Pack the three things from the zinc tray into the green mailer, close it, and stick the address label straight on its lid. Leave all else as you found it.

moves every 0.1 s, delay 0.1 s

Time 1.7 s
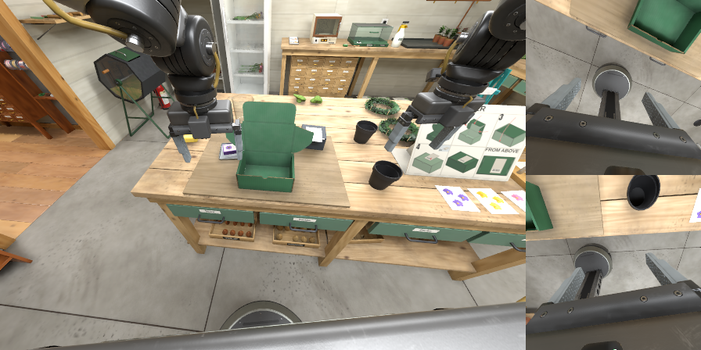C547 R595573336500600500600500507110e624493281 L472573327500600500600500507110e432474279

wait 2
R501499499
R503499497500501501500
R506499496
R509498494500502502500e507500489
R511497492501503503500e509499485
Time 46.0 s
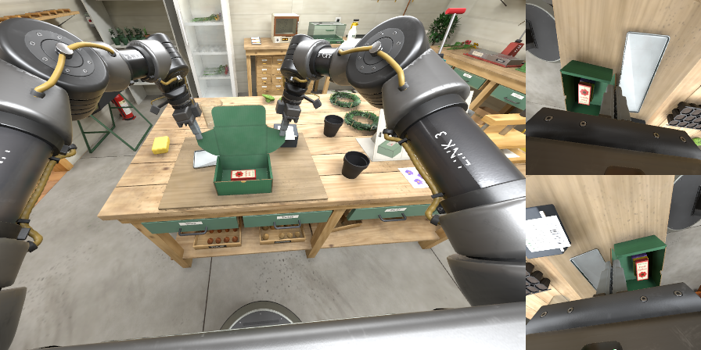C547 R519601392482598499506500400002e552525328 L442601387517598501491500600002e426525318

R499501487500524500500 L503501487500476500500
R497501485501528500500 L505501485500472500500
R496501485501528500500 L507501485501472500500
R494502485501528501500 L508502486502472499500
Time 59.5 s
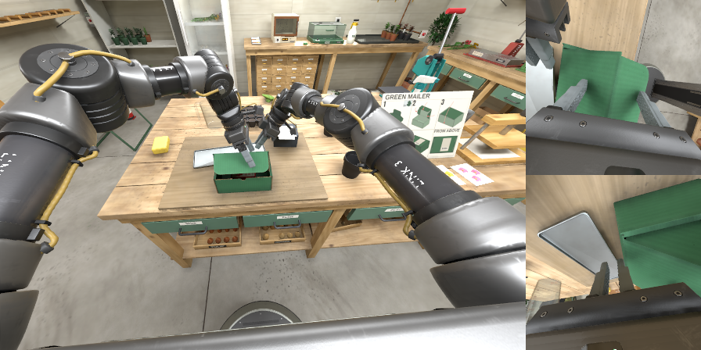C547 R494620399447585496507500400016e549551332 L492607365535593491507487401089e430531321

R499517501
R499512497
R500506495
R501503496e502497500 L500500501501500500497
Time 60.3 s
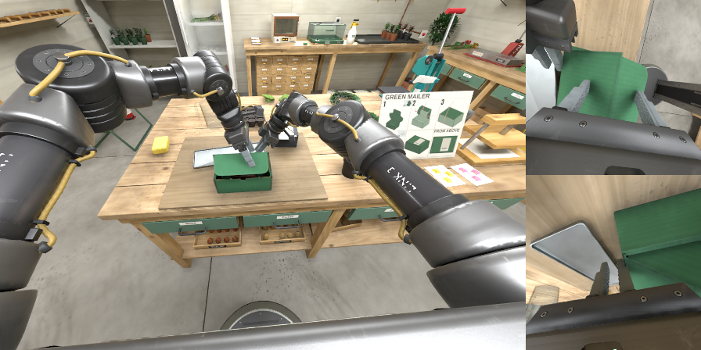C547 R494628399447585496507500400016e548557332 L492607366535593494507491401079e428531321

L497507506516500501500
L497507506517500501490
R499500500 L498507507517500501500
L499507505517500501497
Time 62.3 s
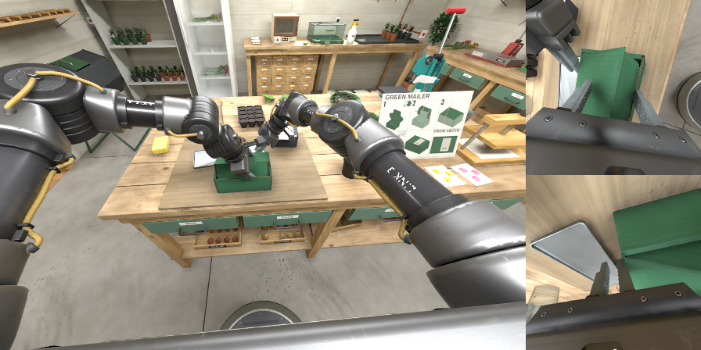C547 R494628399447585496507500400016e548557332 L491618366531585543507543410074e414537320

R500494501 L500505494483499499500
R500488502 L501506493483499499504
R500479504 L501506493483500499500
R500473505498502500504 L501506493482500499500
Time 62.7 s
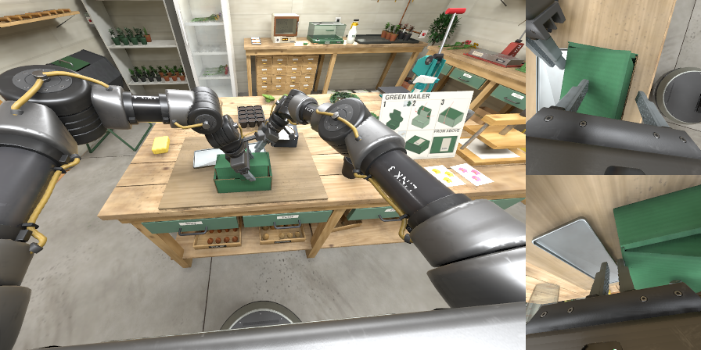C547 R494625399447585496507500400016e548556332 L491619364532591525509523403085e416537320

R503474502494509499500 L501508495483500499500
R506480498490517498510 L501509496484500498500
R509485496487524496500 L500508497488500499500
R510489494485528495516 L500505498492500499500
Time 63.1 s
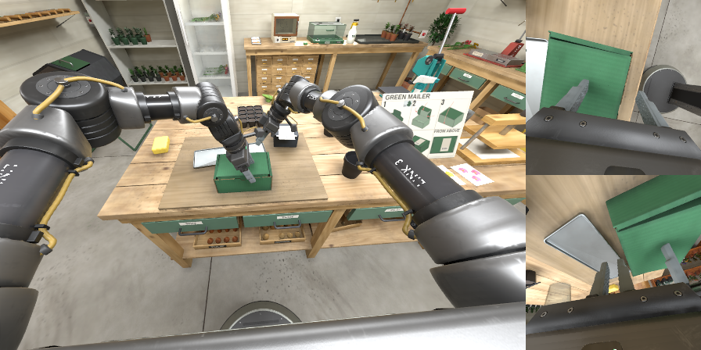C547 R496615400448585497491490401016e548549332 L492622362534594504509501400085e420540322

R512491492484531495500 L500503499
R512492492483532495511
R512493491483532495500 L500497499
R512493492483532495500 L500490499e503490499
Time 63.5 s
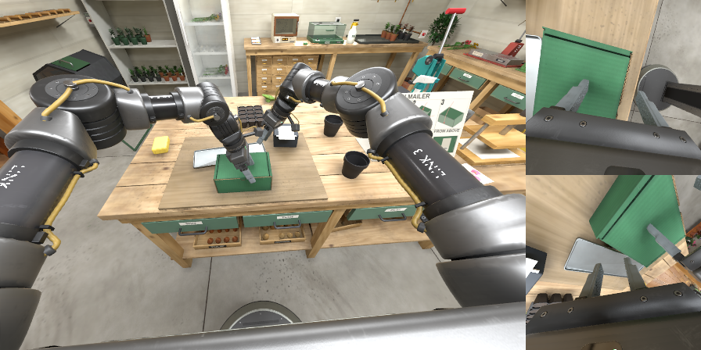C547 R500612397453588498448471419038e552542332 L491623362535594500508496400085e422541322

R512493492484533495500 L499480500
R512493491485533495500 L494472501500500501484
R513493491485533495500 L479472504500500502500
R512493491485533495503 L464475508500500503462
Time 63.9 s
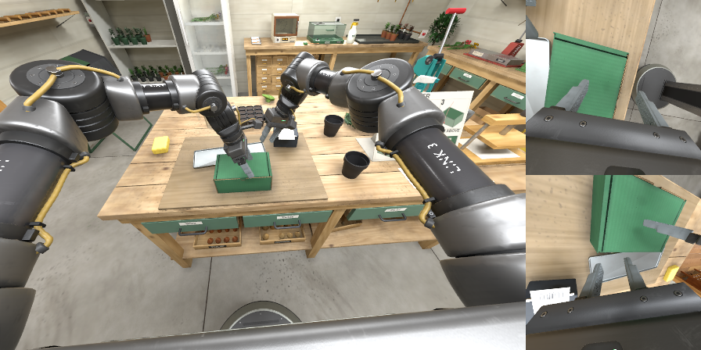C547 R505609393458591499417462460038e555539331 L490614362534594499509496400085e422536321

R511493492486534495500 L448480512501500504500
R511493492486534495500 L439483514501501505460
R512493491487534495500 L435484515501500505500e478482489
R512493491487534495500e512492499 L437484514500500505471e483482489
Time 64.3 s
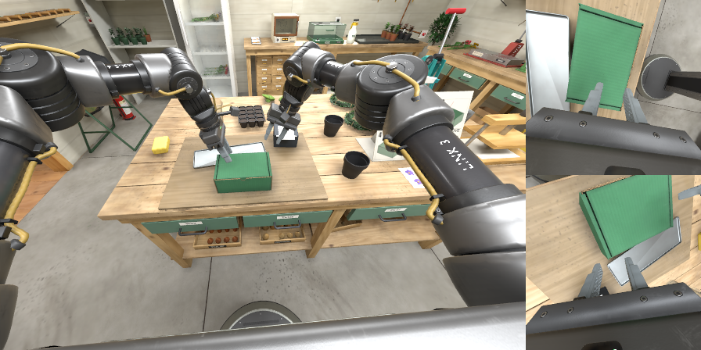C547 R510606390464593499407465512041e558537331 L468606367528596500508498400030e413529317

R513493491488534496500e514489498 L439484514500500505500e486484490
R512493491488534496500e512488498 L445485512501500505488
R512493492489535496500e513487497 L456489510501500504500
R512493492489535495500e511487496 L472493506
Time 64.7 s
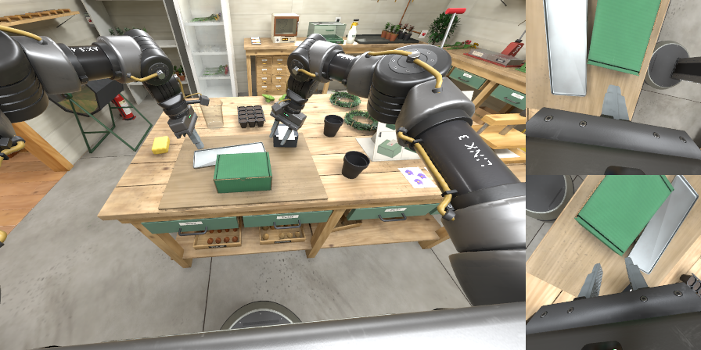C547 R515603387470595500423476559041e564533331 L444600373522597501509499400000e406522313

R512493491490535495500e510487496 L487497503500500502500
R513493491490536496500e509488497 L496499501
R513493492491535496500e507488497
R512493493491532496500e504488496
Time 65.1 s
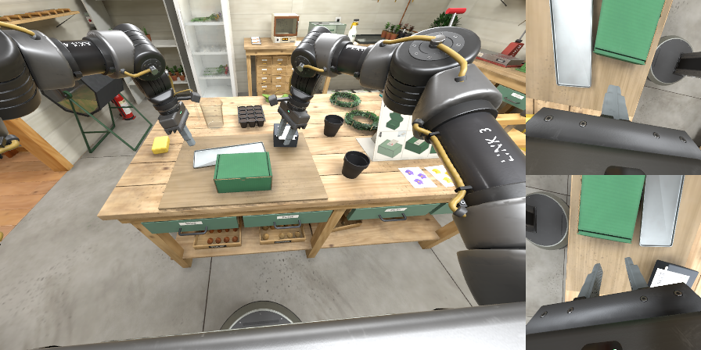C547 R520600383476597500461491592041e568528330 L439599374520598501508500400000e406521312

R507495494493524497500e501490497
R504497495495516498500
R502499497498508499500
hold
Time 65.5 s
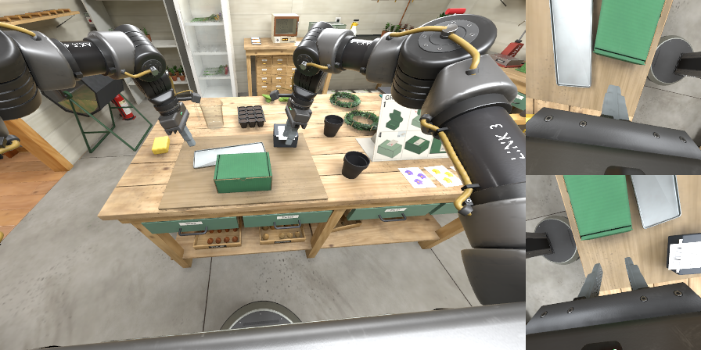C547 R523599381479598498491500600041e570524328 L439599374520598501509500400000e406521313

R501500500
hold
hold
B501500497
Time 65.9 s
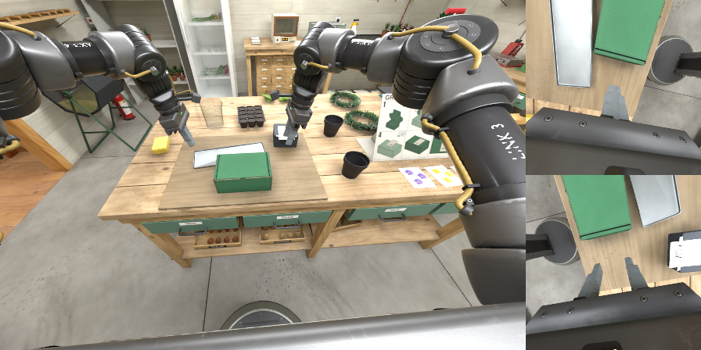C547 R523599381479598499492500600041e570524328 L439599374520598501509500400000e406521312

B505500490
B511500478
B516500467
R503502502 L503501503 B521499456
